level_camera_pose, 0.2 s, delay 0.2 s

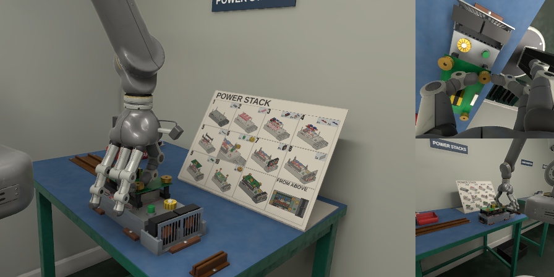R -138 287 690, 0 100 1, -43 0 -90, 23, tips 0 -25 157, 30 101 174, 0 22 160, -30 100 174. Base. Camera 391, 1 24 97, 100 -6 0
R466572423500600501457500410023t500500500i500500500m500500500r500500500 B500500500

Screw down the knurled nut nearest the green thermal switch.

R466572423500600500536500407028t500499500i500511493m500502500r500511493
